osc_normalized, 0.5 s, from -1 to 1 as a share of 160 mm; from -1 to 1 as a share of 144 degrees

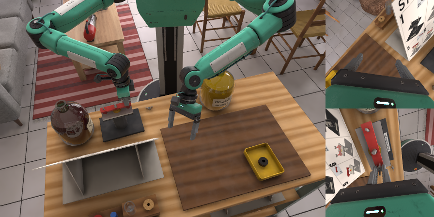R 549 -214 172, 0 -1 -100, -99 -16 0, 14. L 723 13 199, 51 -18 -84, -66 -71 -25, 100. Base. Camera 1185 -39 975, -59 -2 -81, 2 100 -4

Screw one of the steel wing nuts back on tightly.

[0.005, 0.000, 0.000, -0.004, -0.001, 0.262, 0.24, 0.000, 0.003, 0.000, 0.000, 0.000, 0.000, -0.82, 0.000, 0.000, 0.000]
